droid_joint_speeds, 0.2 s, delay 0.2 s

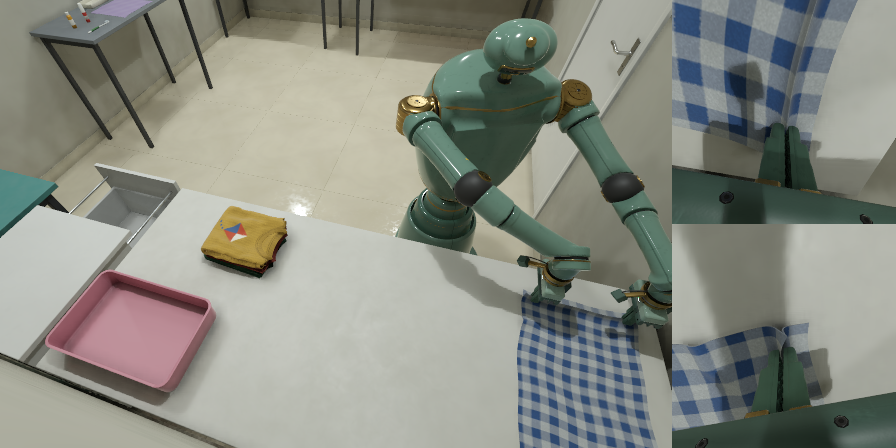R joints 100 -9 -117 49 132 -82 13, 573 39 21, 0 0 -100, -91 42 0, 2. L joints 78 14 -48 38 80 -112 -64, 671 257 22, 3 8 -100, -90 43 0, 2. Torso joints 262. Base. Camera 968 -566 964, -62 5 -78, 12 99 -3

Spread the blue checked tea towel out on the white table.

[0.32, 0.07, -0.10, 0.31, 0.10, 0.04, 0.14, 1.00, 0.05, 0.11, 0.10, 0.33, 0.22, -0.34, 0.28, 1.00, -0.001, 0.000, 0.000, 0.00]
